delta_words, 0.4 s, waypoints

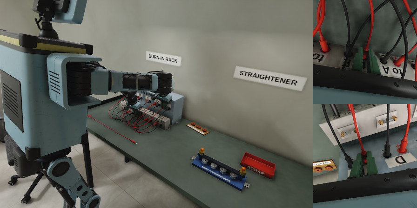R 86 510 1118, 11 94 32, -78 -12 61, 10. L -113 607 1159, 19 95 25, -79 0 62, 10. Base. Camera 641, 3 40 92, 100 -7 0

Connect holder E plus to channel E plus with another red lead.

R left 1 away 1 tipaway 0 open 18 L left 1 tipaway 0 open 18 B499500500
